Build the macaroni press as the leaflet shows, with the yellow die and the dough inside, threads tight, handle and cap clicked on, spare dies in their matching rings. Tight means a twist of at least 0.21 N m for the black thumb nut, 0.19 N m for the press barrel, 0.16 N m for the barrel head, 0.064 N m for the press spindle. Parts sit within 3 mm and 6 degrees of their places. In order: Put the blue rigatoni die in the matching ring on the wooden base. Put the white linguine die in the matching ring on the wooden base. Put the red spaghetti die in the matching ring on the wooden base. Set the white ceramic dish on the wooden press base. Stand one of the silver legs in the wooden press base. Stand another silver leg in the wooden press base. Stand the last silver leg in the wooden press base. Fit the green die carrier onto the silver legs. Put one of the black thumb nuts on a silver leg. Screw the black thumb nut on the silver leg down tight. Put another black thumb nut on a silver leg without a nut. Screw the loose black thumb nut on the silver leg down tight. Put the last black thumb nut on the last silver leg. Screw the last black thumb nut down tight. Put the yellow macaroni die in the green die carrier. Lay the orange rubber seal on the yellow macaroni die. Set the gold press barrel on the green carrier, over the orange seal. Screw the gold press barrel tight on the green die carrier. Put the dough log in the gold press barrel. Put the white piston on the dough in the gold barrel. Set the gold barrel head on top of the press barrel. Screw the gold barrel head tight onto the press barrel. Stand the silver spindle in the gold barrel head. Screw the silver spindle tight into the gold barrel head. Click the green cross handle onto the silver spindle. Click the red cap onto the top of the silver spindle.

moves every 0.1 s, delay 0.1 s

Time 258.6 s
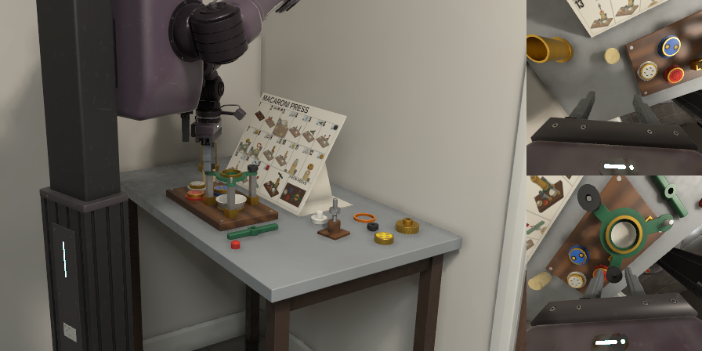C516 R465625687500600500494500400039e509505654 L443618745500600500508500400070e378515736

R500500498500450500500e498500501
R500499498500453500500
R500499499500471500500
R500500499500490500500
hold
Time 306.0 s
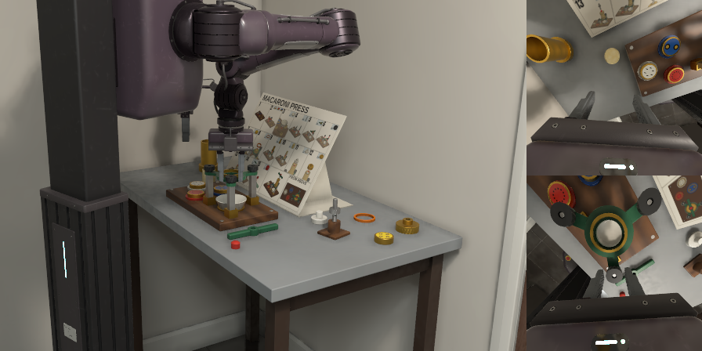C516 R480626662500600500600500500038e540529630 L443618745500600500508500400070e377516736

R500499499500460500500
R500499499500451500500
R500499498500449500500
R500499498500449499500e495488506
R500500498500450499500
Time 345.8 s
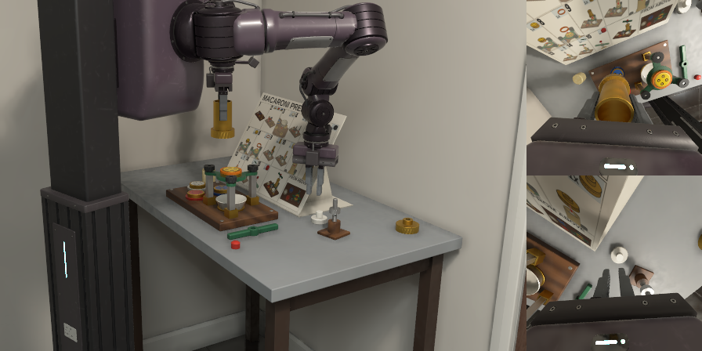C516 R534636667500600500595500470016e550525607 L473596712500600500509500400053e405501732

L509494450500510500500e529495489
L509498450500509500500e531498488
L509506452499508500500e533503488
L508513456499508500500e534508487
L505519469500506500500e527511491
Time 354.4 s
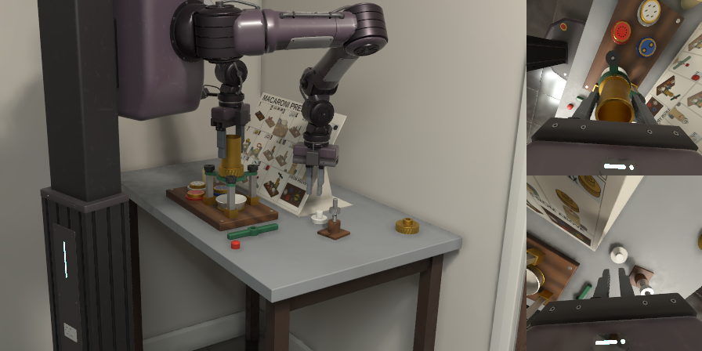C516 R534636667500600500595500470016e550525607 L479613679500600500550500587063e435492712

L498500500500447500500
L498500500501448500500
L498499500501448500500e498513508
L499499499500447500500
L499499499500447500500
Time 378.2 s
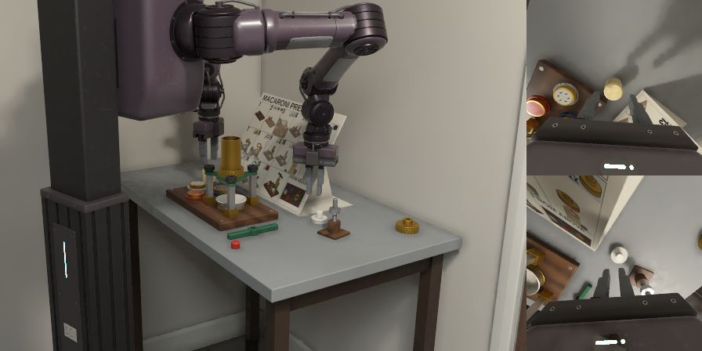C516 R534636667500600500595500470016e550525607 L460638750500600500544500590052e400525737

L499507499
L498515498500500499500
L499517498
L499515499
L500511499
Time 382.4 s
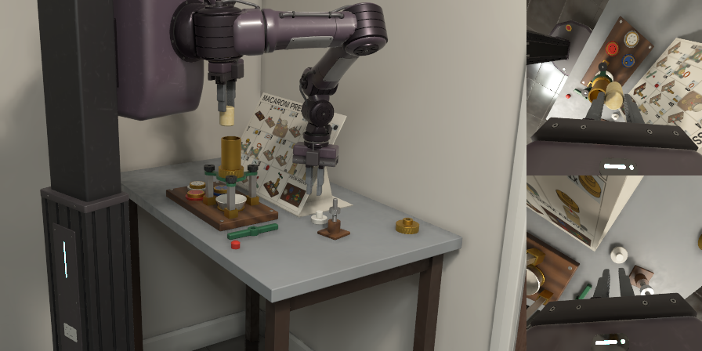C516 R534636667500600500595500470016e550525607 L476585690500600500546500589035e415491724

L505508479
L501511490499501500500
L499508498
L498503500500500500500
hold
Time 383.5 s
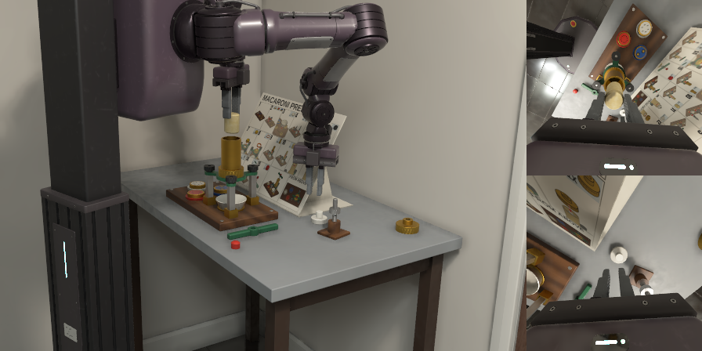C516 R534636667500600500595500470016e550525607 L479588680500600500547500588035e423492720

hold
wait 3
L498505500
L497511500500500499500
L498510500
L498508500
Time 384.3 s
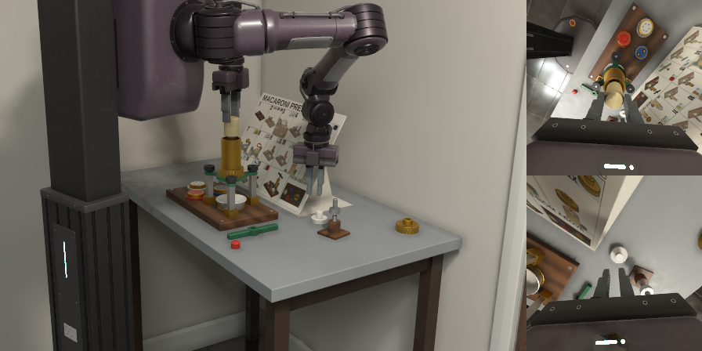C516 R534636667500600500595500470016e550525607 L479591679500600500547500588035e424493721

L498509500
L498512500
L499515500
L499517500
L498514500
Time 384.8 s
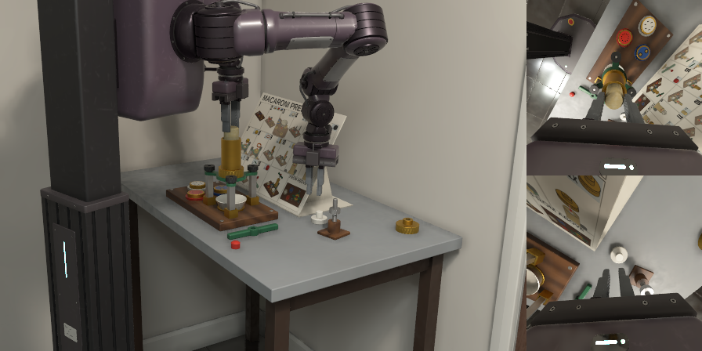C516 R534636667500600500595500470016e550525607 L479598680500600500547500588035e426496722

L498509499
L499504499
hold
hold
L498499500500500500513
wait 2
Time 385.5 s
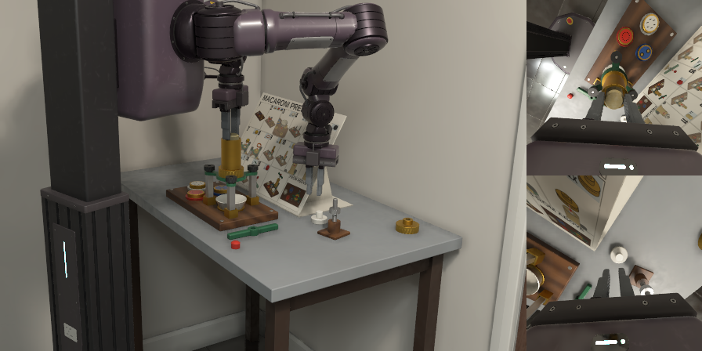C516 R534636667500600500595500470016e550525607 L479602680500600500547500588035e428499722

hold
hold
hold
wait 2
R506500504500505500520 L497488502500498500500
R512501507500509500500 L493477507500496500500
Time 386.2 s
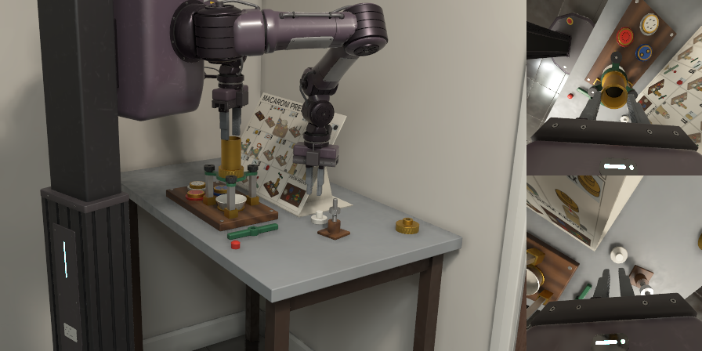C516 R534636667500600500595500470016e550525607 L479601680500600500547500588048e428499722

R510508506500509500500 L483477519500493500500
R504514503500508500500 L474484531500489500500
R500513501500505500500 L469492537500485500500e456498516
R499508500 L468499538500483500500e456502514
R499503500500500499500 L469503537500483500500e458506512
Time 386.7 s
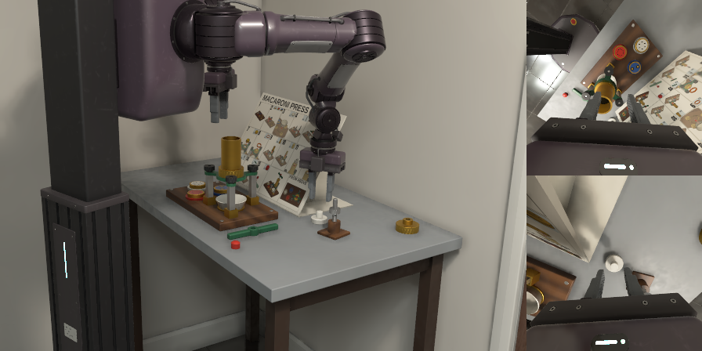C516 R539641670499600500590501457036e549529609 L469592692500600500531500595048e410495728

L469506536500483501500
L469508537500484501500
R500500499 L469509536500486500500
L474508531501489500500
L480506523501493501500
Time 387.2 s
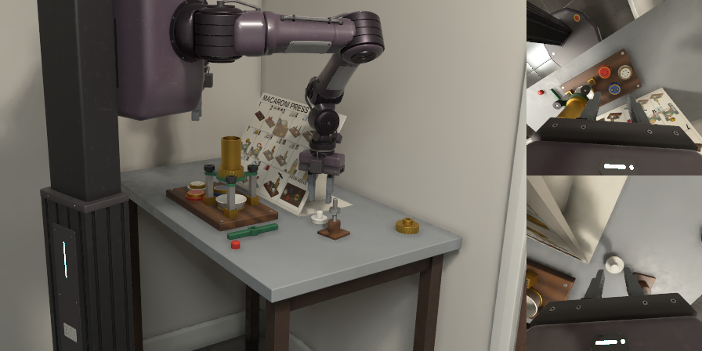C516 R539642670500600500590500457036e549529610 L453596712500600499500501600048e386501733

L489503512
L497501503500499500500
hold
hold
R499499499 L499499499
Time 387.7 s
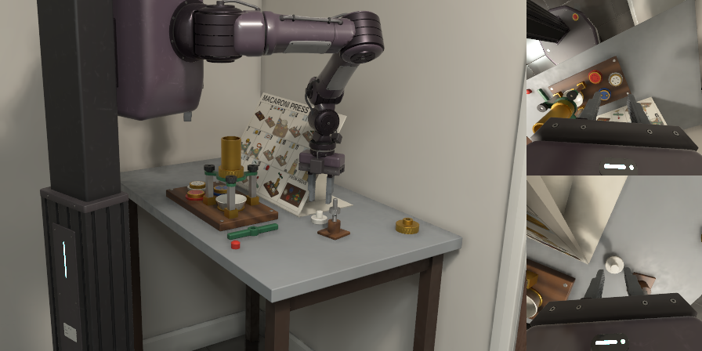C516 R539642670500600500590500457036e549529610 L447598719500600499494501600048e379503733

hold
R499503498
R499511497
R499516497
R500516498
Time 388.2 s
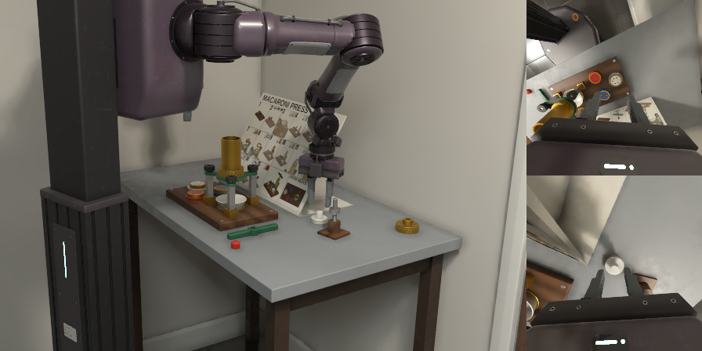C516 R538645669500600500590500457036e549531610 L447598719500600499494501600048e379503733

R500513499
R499508500
R499504499
hold
hold
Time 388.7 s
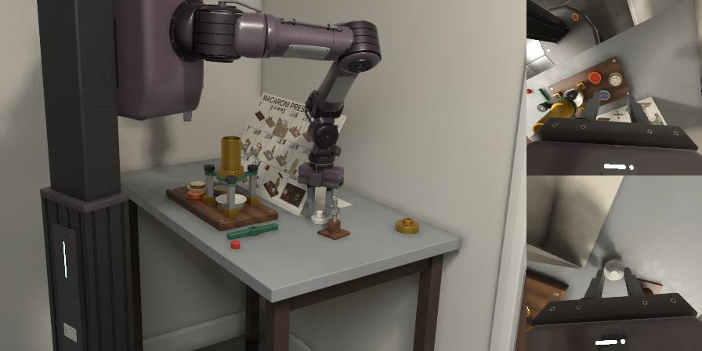C516 R538650669500600500590500457036e548534611 L447598719500600499494501600048e379503733

R500499500500500500464
hold
hold
R499499499
hold
hold
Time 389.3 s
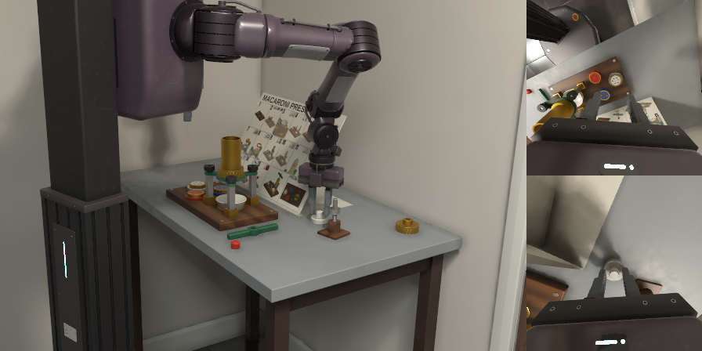C516 R538650669500600500590500457022e548534612 L447598719500600499494501600048e379503733

hold
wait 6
R500499498
hold
hold
hold
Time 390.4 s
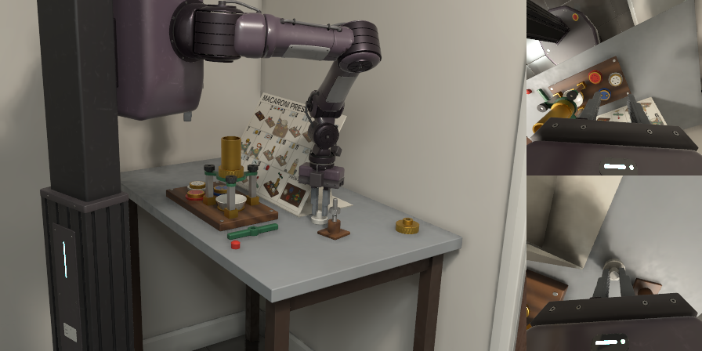C516 R539650669500600500590500457017e548534611 L447598719500600499494501600048e379503733

R499487500501499500500e501491500
R498472500501498500500 Le503497499
R494460500500495500500
R490453500499492500500
R486451502499489500500
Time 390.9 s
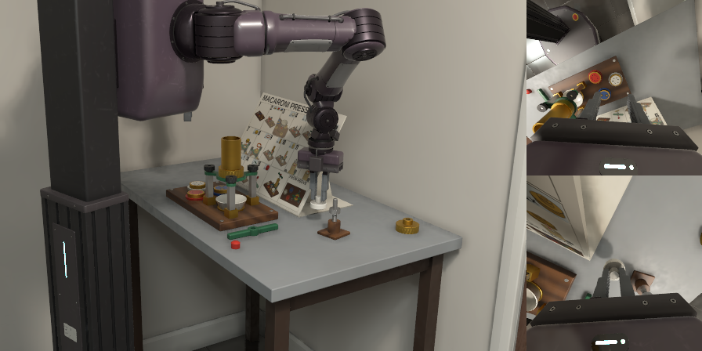C516 R537637669500600501592500462017e549528608 L447598719500600499494501600048e379503733

R482454503500488500500e498474500
R478456503500487500500
R474458503499486500500
R471461504499485500500
R469463505500485500500
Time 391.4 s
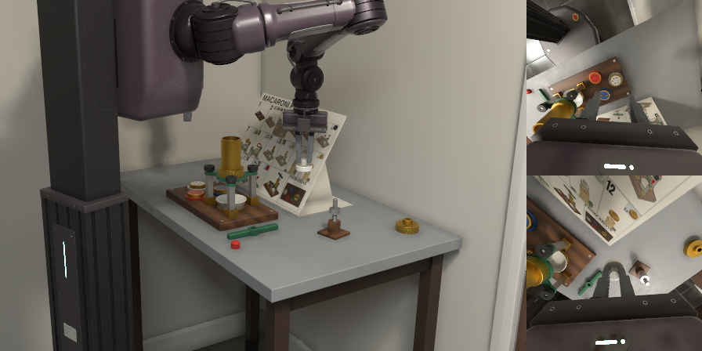C516 R526613671500600500599500486017e549515607 L447598719500600499494501600048e380503733

R467465506500485501500e491479513
R465467506499485501500e487471517
R463470506499485500500e485472519
R460472506500486500500e485479519
R458475507500486500500e482478520
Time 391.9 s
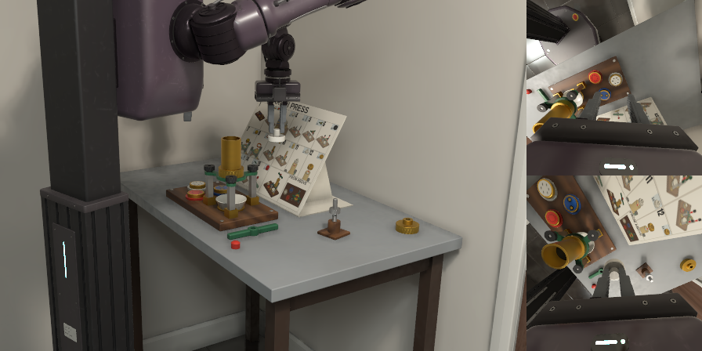C516 R507595675500600500599500514017e543501614 L447598719500600499494501600048e380502733

R457478507500487500500e478475522
R455483507500489500500e477482525
R455490507500490501500e478491527
R465503505500493501500
R478512503500495501500
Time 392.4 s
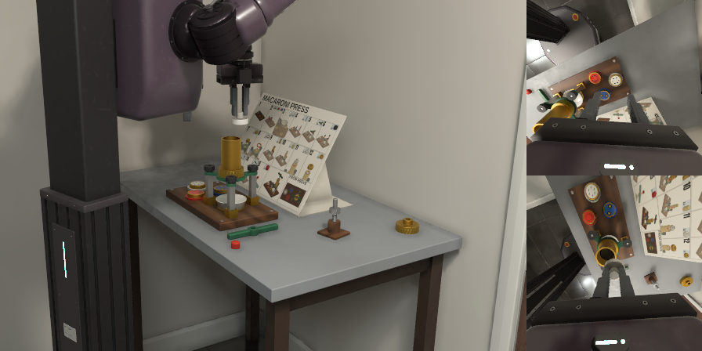C516 R483586679500600500594500535017e531491626 L447598719500600499494501600048e380503733

R491513501
R499509499
R500505498501500500500
R500501498
hold
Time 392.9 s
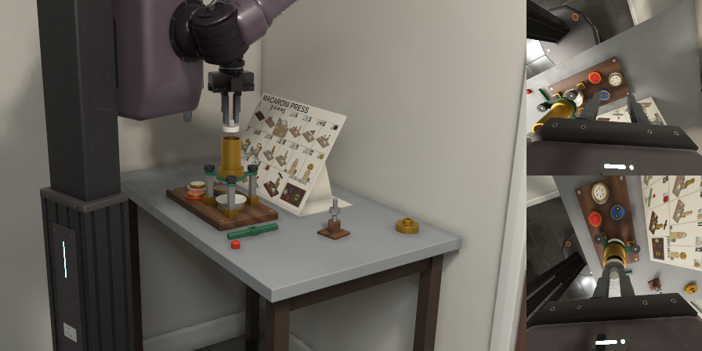C516 R479592680500600500592500538017e529494632 L447598719500600499494501600048e380502733

hold
hold
hold
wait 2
R500506498
R501512498500500499500
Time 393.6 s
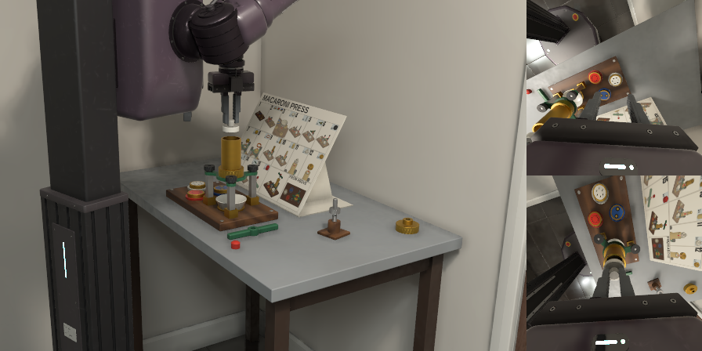C516 R479592680500600500592500538017e529494632 L447598719500600499494501600048e380502733

R501511498
R500507499
R500505499
R500504498
R500502498
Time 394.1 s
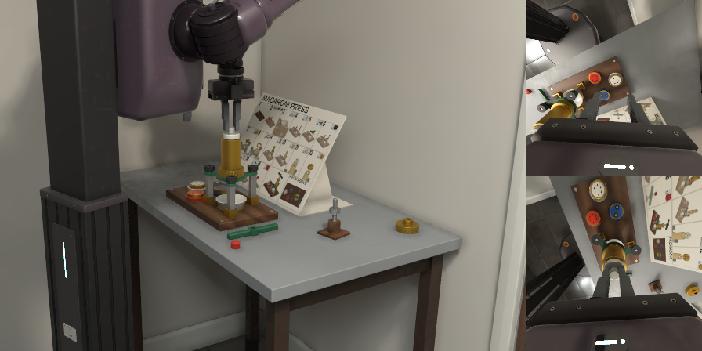C516 R480597680501600500592499538017e529497634 L447598719500600499494501600048e380503733

R500501498
hold
hold
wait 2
R501499498
hold
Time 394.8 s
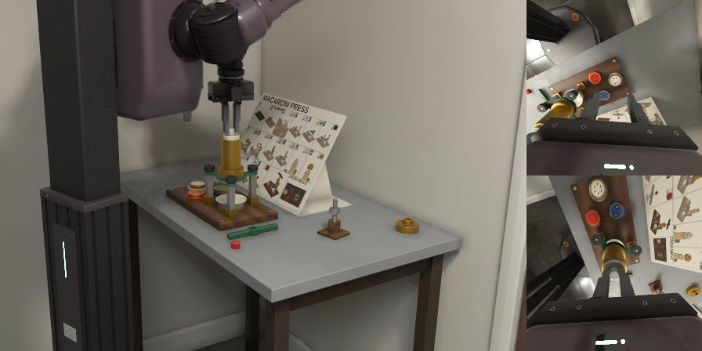C516 R480598680501600500592499538017e529497634 L447598719500600499494501600048e380502733

hold
R500505498
R500511498
R500513498
R501512498
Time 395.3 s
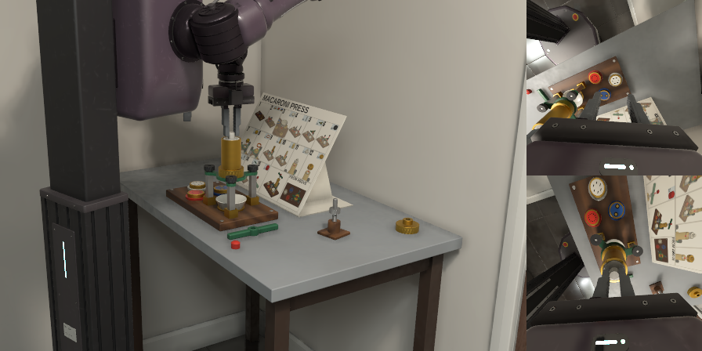C516 R480601679501600500592500538017e529499635 L447598719500600499494501600048e380502733

R501509498
R500505498
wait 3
R501500498500500500510
R501500498500500500504
hold
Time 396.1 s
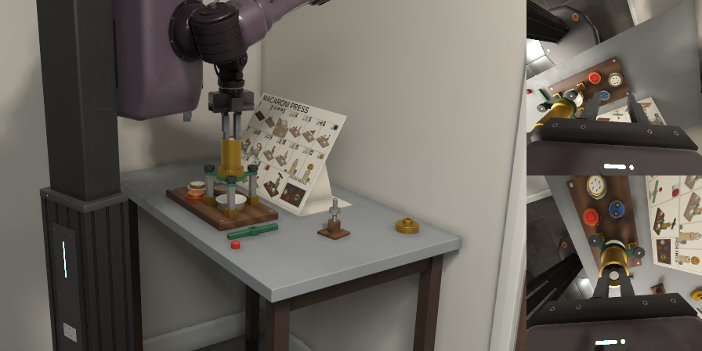C516 R480604679500600500592500538017e530501636 L447598719500600499494501600048e380502733

hold
hold
hold
hold
R501486499500500500540e498489496
R504472498500500500540
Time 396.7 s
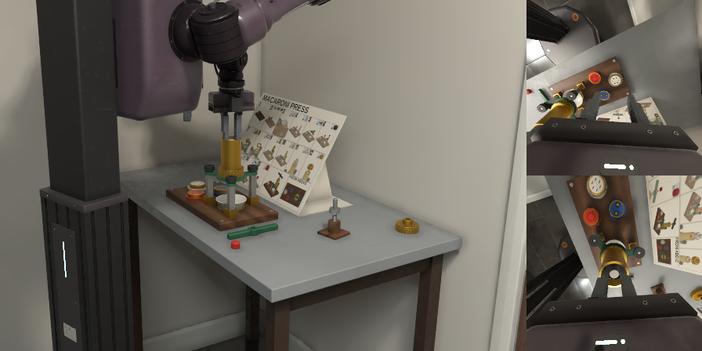C516 R480605679500600500592500538020e530501636 L447598719500600499494501600048e380502733

R518465495500499499540
R532470491500497500540
R544482490500495500540
R550494489500494500500e516496466
R552501488500494500500e515500468
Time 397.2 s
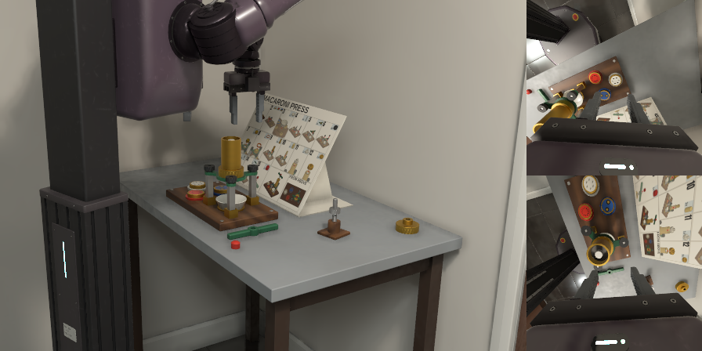C516 R492591677500600500591500542066e535493623 L447598719500600499494501600048e380502733

R552505488500494500500e514504471
R551509488500494500500e512506474
R551511489500493500500
R550513489500493499500
R550515488500493499500e511517483
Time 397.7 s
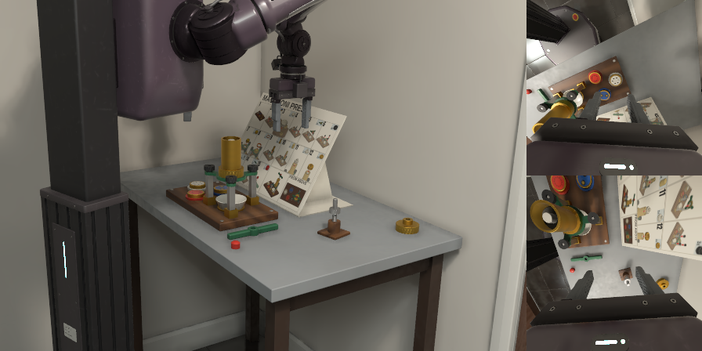C516 R521594671499600500585501553078e543495606 L447598719500600499494501600048e380503733

R549516488500492499500e510519486
R549517489500492500500e509519489
R548518490500492500500e508520492
R547520489500492499500e507521494
R547522489500492499500e506521497
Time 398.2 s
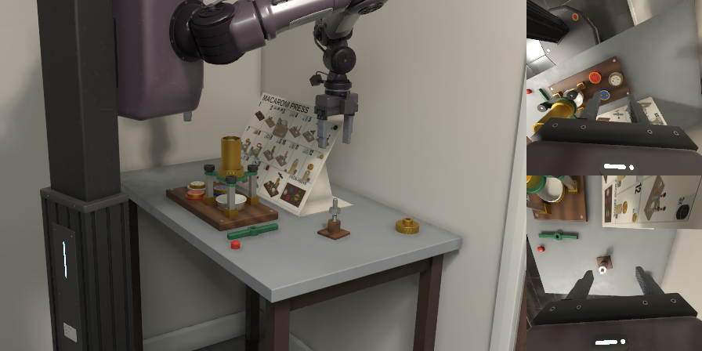C516 R549604666499600500576501565078e548505598 L447598719500600499494501600048e379502733

R546523490500493499500e506524499
R545524490501493499500e505524502
R544526490501493500500e503523507
R543528491500494500500e502523512
R541531492500494499500e501526517
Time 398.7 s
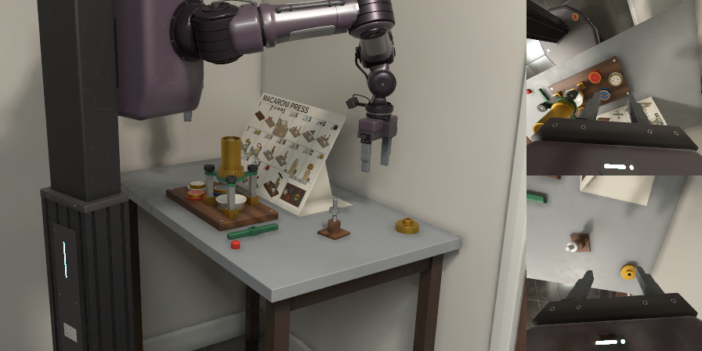C516 R574617660499600500566501575078e551517597 L447598719500600499494500600048e380502733

R537535492500495499500e498528522
R532538493501495499500
R522534496501496499500
R512529498
R503519500
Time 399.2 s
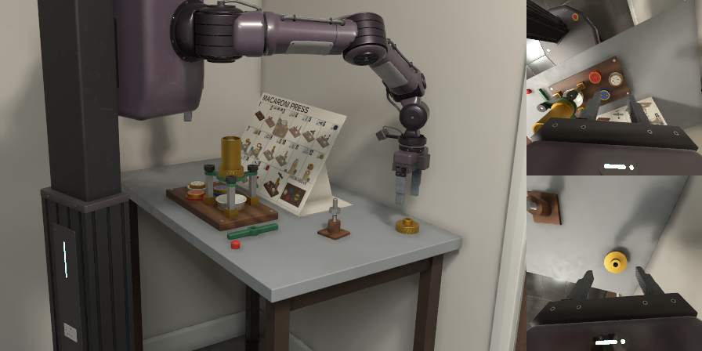C516 R594637656499600500559501581078e550531607 L447598719500600499494501600048e380502733

R499510500e497514507
R498503501
R498501499500500500500
hold
hold
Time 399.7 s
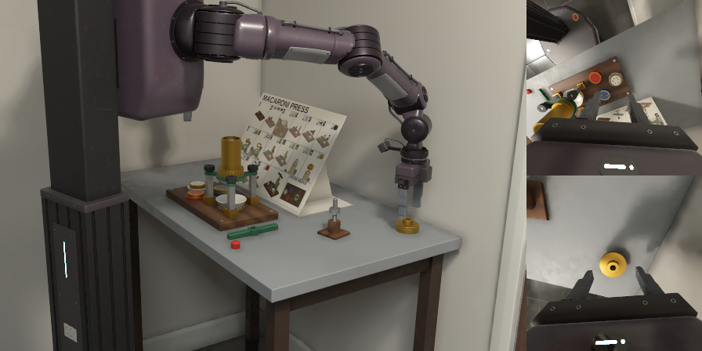C516 R595643657500600500559500581078e549536609 L447598719500600499494501600048e379502733

hold
hold
R498498500
R497498500
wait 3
R498509498
